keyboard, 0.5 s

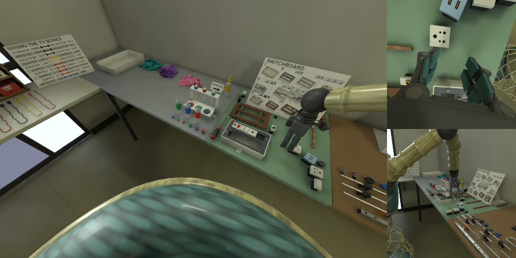R 462 521 345, 11 99 -11, -68 0 -73, 56. Base. Camera 602, 0 77 63, 100 0 0

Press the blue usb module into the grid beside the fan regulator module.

> d95 s59 k5 e7 l5
